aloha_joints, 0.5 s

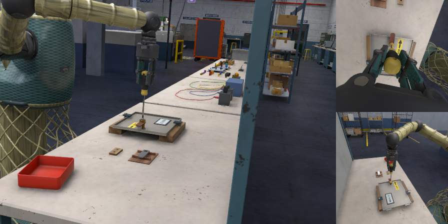R joints 116 34 72 97 -71 -87 -35, 759 -104 248, 0 -5 -100, -100 -7 0, 31. Torso joints 644. Camera 1506 -1291 466, -45 86 -24, 87 48 7
[2.016, 0.594, 1.249, 1.699, -1.243, -1.513, -0.615, 0.27, 0.644]

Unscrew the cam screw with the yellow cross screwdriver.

[1.945, 0.626, 1.348, 1.720, -1.315, -1.539, -1.632, 0.01, 0.644]
